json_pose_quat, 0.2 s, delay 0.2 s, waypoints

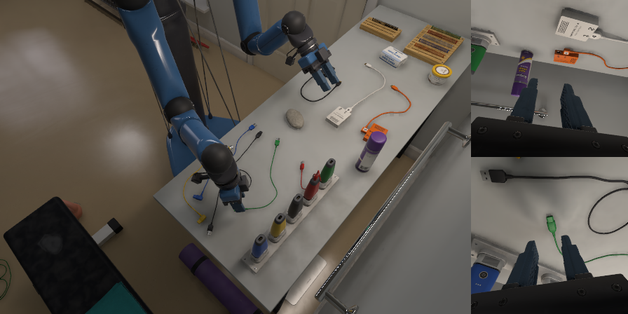R 618 -356 67, 18 12 -98, -70 72 -4, 36. L 583 119 173, 76 0 -65, 1 100 0, 36. Camera 914 -629 900, -41 38 -83, 72 69 -4
{"right": {"position": [0.618, -0.356, 0.067], "rotation": [0.106, -0.375, 0.921, 0.021], "gripper": 0.036}, "left": {"position": [0.583, 0.119, 0.173], "rotation": [0.420, 0.003, 0.907, -0.001], "gripper": 0.036}}

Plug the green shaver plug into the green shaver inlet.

{"right": {"position": [0.621, -0.351, 0.058], "rotation": [0.092, -0.378, 0.921, 0.039]}, "left": {"position": [0.584, 0.119, 0.173], "rotation": [0.420, 0.002, 0.907, -0.001]}}
